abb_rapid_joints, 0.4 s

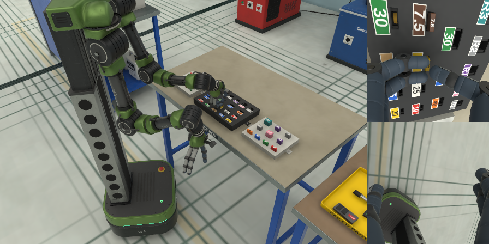R joints 31 -2 122 14 -110 98, 381 -446 76, -15 -43 -89, -57 -70 44, 126, tips 0 -75 146, 12 74 147, -12 74 147. L joints -40 15 90 -52 -86 -112, 553 -14 50, 22 15 -97, 80 53 26, 0, tips 0 10 126, 12 -7 130, -12 -7 130. Torso joints 684. Base. Camera 344 -1299 1080, 0 75 -66, 100 -6 -7
T_ROB_R: MoveAbsJ [31.4,-2.2,122.0,14.3,-109.9,98.5], vmax, fine, tool0;
T_ROB_R: g_MoveTo 126.1;
T_ROB_R: Set_thumb [0.0,-74.9,145.6];
T_ROB_R: Set_index [11.5,73.7,146.7];
T_ROB_R: Set_middle [-11.5,73.7,146.7];
T_ROB_L: MoveAbsJ [-39.8,15.1,90.3,-52.1,-85.6,-112.0], vmax, fine, tool0;
T_ROB_L: g_MoveTo 0.3;
T_ROB_L: Set_thumb [0.0,10.4,126.2];
T_ROB_L: Set_index [11.5,-7.2,129.8];
T_ROB_L: Set_middle [-11.5,-6.9,129.8];
Set_torso [684.2];
Set_base [0.0,0.0,0.0];

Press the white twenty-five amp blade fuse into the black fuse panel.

T_ROB_R: MoveAbsJ [31.4,-2.3,122.0,14.3,-109.7,98.4], vmax, fine, tool0;
T_ROB_R: Set_index [11.5,73.6,146.8];
T_ROB_R: Set_middle [-11.5,73.6,146.8];
T_ROB_L: MoveAbsJ [-31.8,3.5,109.3,-44.4,-87.3,-122.8], vmax, fine, tool0;
T_ROB_L: g_MoveTo 13.2;
T_ROB_L: Set_thumb [0.0,15.4,128.8];
T_ROB_L: Set_index [11.5,-14.8,130.8];
T_ROB_L: Set_middle [-11.5,-14.6,130.8];
